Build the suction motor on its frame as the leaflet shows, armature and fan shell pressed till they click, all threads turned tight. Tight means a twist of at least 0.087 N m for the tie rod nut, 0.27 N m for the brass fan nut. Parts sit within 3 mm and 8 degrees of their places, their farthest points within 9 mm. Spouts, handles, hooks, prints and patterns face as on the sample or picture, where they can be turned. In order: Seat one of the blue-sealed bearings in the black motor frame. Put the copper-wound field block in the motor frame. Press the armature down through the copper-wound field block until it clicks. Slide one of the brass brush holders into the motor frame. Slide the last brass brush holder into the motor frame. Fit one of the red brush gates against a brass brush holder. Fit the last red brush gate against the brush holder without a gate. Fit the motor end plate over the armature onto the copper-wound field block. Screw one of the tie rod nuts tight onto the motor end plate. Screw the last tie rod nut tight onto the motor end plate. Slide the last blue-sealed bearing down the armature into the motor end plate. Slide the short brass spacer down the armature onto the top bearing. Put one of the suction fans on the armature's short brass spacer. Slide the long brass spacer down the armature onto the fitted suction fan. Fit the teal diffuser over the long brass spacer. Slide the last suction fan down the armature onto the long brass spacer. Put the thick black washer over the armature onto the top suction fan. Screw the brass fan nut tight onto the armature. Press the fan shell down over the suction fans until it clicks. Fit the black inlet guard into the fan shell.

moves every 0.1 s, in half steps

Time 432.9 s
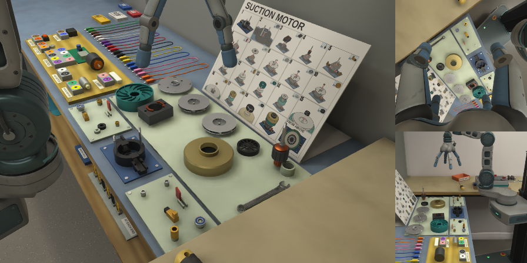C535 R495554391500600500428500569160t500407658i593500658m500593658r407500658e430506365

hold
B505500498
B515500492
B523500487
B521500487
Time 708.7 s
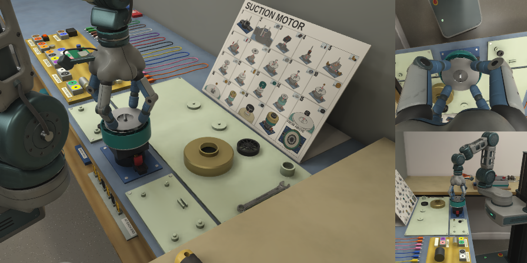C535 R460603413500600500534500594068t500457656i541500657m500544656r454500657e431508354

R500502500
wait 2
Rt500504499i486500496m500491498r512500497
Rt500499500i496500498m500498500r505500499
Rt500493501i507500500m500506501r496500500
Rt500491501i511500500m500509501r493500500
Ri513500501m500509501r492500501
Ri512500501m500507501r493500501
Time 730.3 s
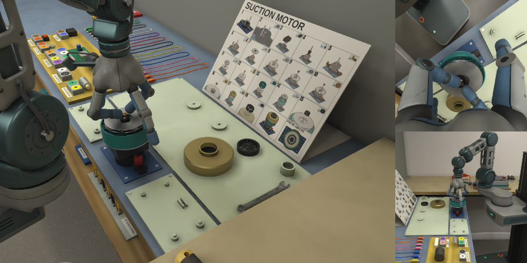C535 R460608412500600500573500568010t500486627i605500652m500514627r394500651e432507356

R487502495i514500490r484500488
R478500490i511500492r489500491
R492500478500500500500i509500493
R514504472
R529504496i504500497m500494497
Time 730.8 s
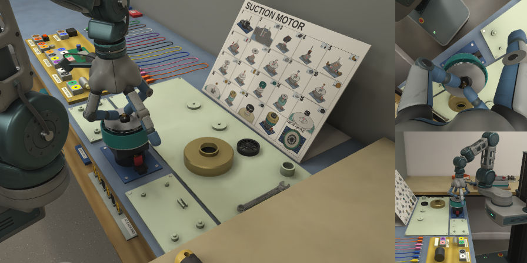C535 R460608410501600501574499568014t500485627i621500641m500519629r378500640e430508353

R528506526m500494497
R505502546m500497498r499500500
R481500535i501500499m500499500
R470500508m500501500r499500499
R473504472t500503499m500501501
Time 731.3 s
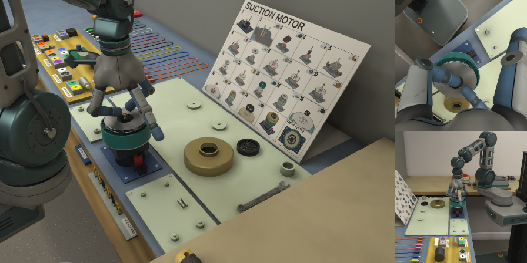C535 R459608415501600500574500568010t500485628i623500639m500514627r377500639e432507358

R495500454
R519498465
R534504490m500495497
R530504524t500499500m500495498
R506500544
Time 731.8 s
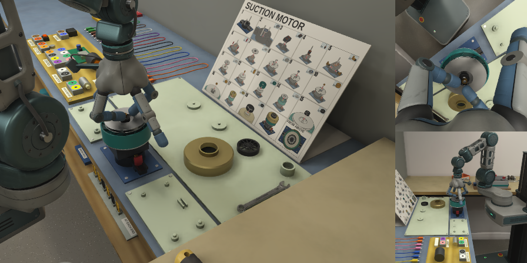C535 R462608411500600500573500568010t500486627i624500639m500515628r376500638e432507357

R481500535m500499500
R468500510t500503499m500501500
R470504474t500504499
R495500454t500501500
R519498465
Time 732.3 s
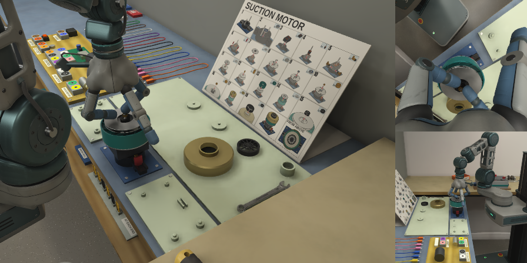C535 R457608413501600501573499568012t500486627i624500638m500517629r376500638e430508354

R536504491m500495497
R530504524m500495498
R505500546
R481498535m500499500
R468500508
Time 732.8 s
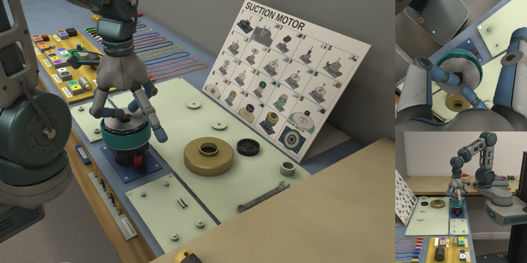C535 R461608415500600500574500568012t500483629i624500638m500514627r376500638e432507359

R472504474t500504498
R495500454t500501499
R519498465
R535504488
R530504524m500495497
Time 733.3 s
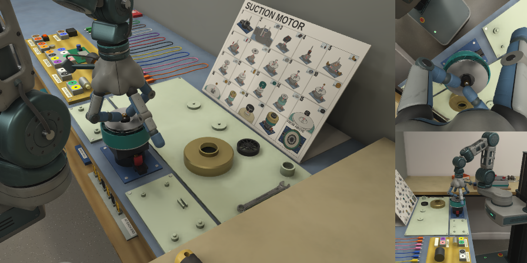C535 R461608410500600500573500568011t500486627i624500638m500516628r376500638e431508355

R505500546m500498498
R481500535m500499500
R470502508m500501501
R473502472t500504499
R493498454t500501499
